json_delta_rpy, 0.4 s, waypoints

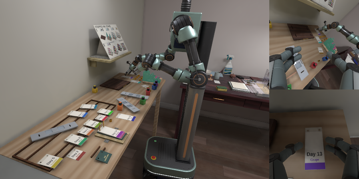R 541 -439 32, 55 -9 -83, -16 -99 0, 56, tips 0 -37 135, 12 36 136, -12 36 136. L 329 75 250, 36 -79 -50, -67 -59 45, 67, tips 0 43 142, 12 -41 143, -12 -41 143. Base. Camera 157 1341 615, 15 -91 -39, -98 -18 5

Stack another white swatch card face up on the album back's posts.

{"right": {"position": {"x": 0.0, "y": 2.7, "z": -27.9}, "rotation": {"roll": 0.4, "pitch": 19.8, "yaw": -0.5}, "grip": 0.45, "thumb": {"thumb_x": 0.0, "thumb_y": 0.0, "thumb_z": -0.1}, "index": {"index_x": 0.0, "index_y": 0.2, "index_z": 0.0}, "middle": {"middle_x": 0.0, "middle_y": 0.2, "middle_z": 0.0}}, "left": {"position": {"x": -0.3, "y": 0.1, "z": 0.1}, "thumb": {"thumb_x": 0.0, "thumb_y": 0.2, "thumb_z": 0.1}, "index": {"index_x": 0.0, "index_y": 0.1, "index_z": 0.1}, "middle": {"middle_x": 0.0, "middle_y": 0.1, "middle_z": 0.1}}}
